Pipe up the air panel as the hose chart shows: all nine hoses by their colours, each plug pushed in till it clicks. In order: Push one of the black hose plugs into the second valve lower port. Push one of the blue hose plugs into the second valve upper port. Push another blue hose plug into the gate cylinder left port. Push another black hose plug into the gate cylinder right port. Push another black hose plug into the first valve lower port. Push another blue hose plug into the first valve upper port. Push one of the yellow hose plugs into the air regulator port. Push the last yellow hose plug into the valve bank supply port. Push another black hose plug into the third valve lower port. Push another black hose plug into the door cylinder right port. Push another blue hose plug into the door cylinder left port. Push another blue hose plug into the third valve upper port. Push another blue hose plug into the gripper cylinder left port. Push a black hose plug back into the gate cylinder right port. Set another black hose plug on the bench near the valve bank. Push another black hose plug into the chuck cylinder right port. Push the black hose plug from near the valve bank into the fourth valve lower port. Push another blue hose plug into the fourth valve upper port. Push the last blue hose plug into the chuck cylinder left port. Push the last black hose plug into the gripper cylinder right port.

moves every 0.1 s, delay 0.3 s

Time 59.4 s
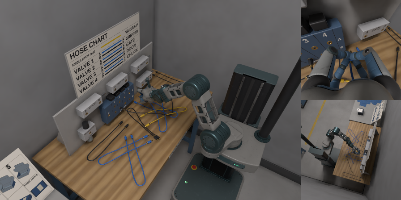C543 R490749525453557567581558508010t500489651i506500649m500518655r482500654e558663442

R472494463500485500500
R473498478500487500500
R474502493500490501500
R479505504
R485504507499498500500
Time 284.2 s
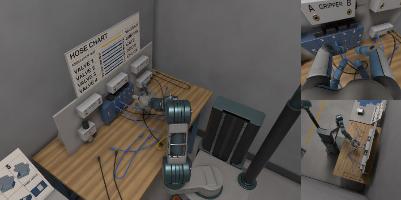C543 R496737502458553573580560502039t500471658i529500657m500529658r471500658e532658399

R550502513499518499500
R550502512499518499500
R550502512499518499500
R550502511498518499500
R549504511498518500500
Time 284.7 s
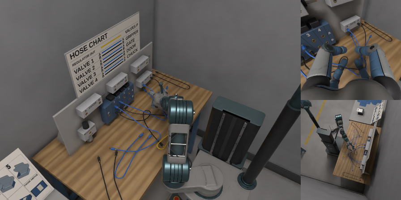C543 R521738508482555582577559477039t500471658i529500657m500529658r471500658e534657399

R544512509499518500500
R536523506499518500500
R527536503499519499500
R521545502499519499500
R517548501499516500500
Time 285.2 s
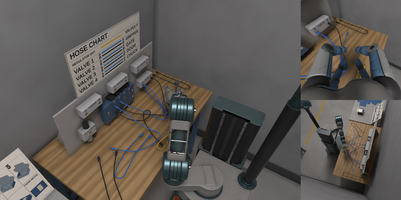C543 R548745513512557581563558449039t500471658i529500657m500529658r472500658e535659406

R516545501499513500500
R512534501499509499500
R506523500
R502511500500502500500
hold
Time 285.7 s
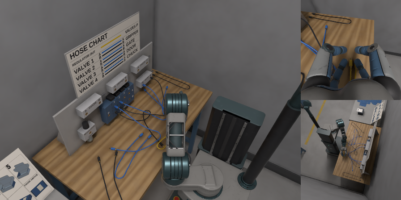C543 R557767514531559575550557435039t500471658i529500657m500529658r472500658e532670423

hold
hold
R500500500
R499501499500499500500
R495505495
R490509491500498500500
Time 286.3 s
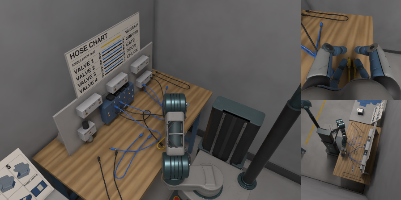C543 R558769514532559574549557434039t500471658i529500657m500529658r472500658e531672425

R486513488500497500500
R486515488500497500500
R490515492500498500500
R496513496
R500510499
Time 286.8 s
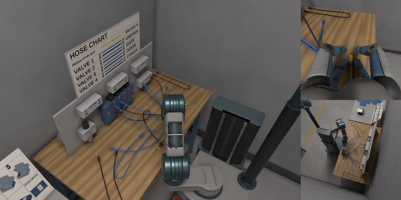C543 R553773510529559576551557436039t500471658i529500657m500529658r472500658e529674425

R503506499
R507503498
R510501496
R510500497
R507498498
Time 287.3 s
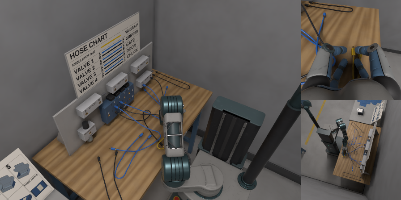C543 R552778508528559576552557437037t500471658i529500657m500527657r472500658e529677427

R503494502m500503501
R500490507
R500489514m500501500
R501491517
R500495513m500499500
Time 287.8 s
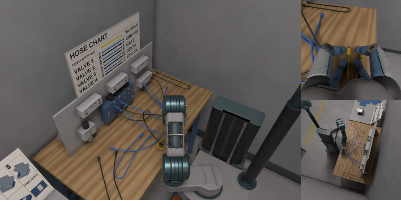C543 R555777508528559576552557436038t500471658i529500657m500529658r472500658e531675426

R500497507
hold
hold
hold
R500507502
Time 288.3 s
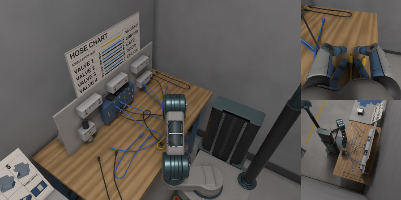C543 R556773514528559576552557436038t500471658i529500657m500528658r472500658e532675427

R500513504
R501513503
R500511500
R500509499
R500507500
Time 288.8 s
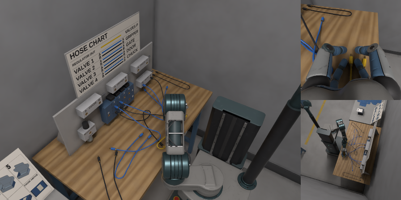C543 R556777515528559576552557436038t500471658i529500657m500528658r472500658e532677430

R500507500m500502500
Rr497500501
Rm500504501r496500501
Rt500506500i494500500m500498502r502500502
R501506500t500504499i496500499m500500501r500500501
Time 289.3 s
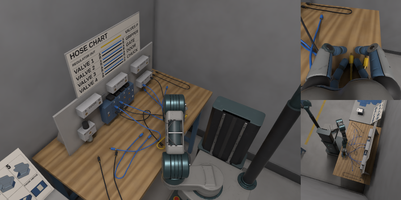C543 R556779515528558576552557437035t500471658i529500657m500525656r475500656e531679431

R501507500t500509496i486500494m500490496r511500496
Rt500516493i475500488m500479489r522500489
R500506500t500522488i467500480m500469480r532500480
Rm500469481r531500480
Rt500512493i483500488m500469480r531500479
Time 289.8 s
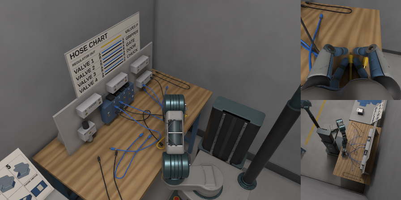C543 R556780515528559576552557436022t500479655i520500655m500520655r480500655e532679432

Rt500511494i485500490r530500480
hold
R499501502i485500490
R500496502t500512493m500468479
R500488501i484500489
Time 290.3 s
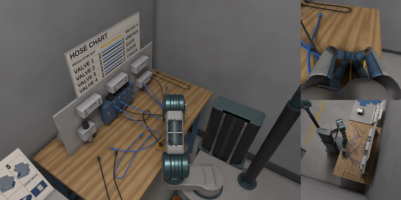C543 R556780515529559575552556436011t500489651i505500648m500518655r484500654e531680432

R500480500r528500481
R500476500
R500479500
R500487500m500466477
hold
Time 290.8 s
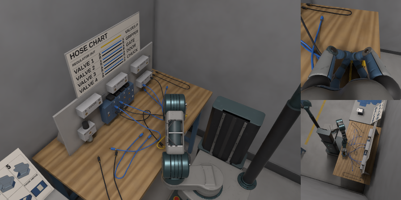C543 R556774515528559576552557436012t500489651i505500649m500520656r487500653e532675427

hold
hold
hold
hold
hold
hold
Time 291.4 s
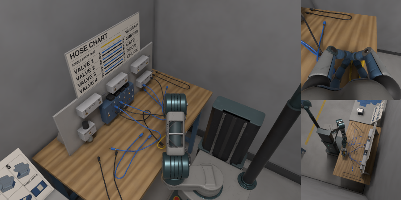C543 R556770515528559576552557437012t500489651i505500649m500520656r487500653e532673425

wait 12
R497493498500498500500
R493484496500496500500
R488472492500492500500
R484463489499489500500
R480461486499488500500
R475465484499487501500
R468478480499487501500
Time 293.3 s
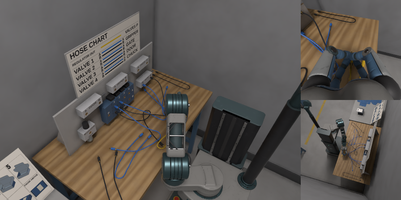C543 R550757511518559579560557443012t500489651i505500649m500520656r487500653e533665415

R463489476499487500500
R458497474499486500500
R456500473499486500500
R455501472499486500500
R455502472499486500500
